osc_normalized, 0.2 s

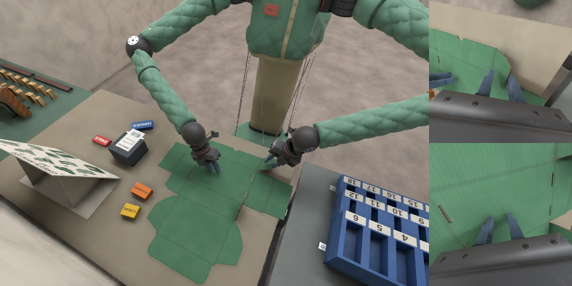R 770 -43 21, 1 37 -93, 1 93 37, 30. L 660 167 56, 0 -40 -92, 1 92 -40, 30. Base. Camera 1186 187 781, -56 -30 -77, -43 90 -3

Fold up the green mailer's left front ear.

[0.000, 0.000, 0.000, 0.000, 0.000, 0.000, 0.45, 0.004, -0.154, 0.090, -0.042, 0.002, 0.000, 0.45, 0.000, 0.000, 0.000]
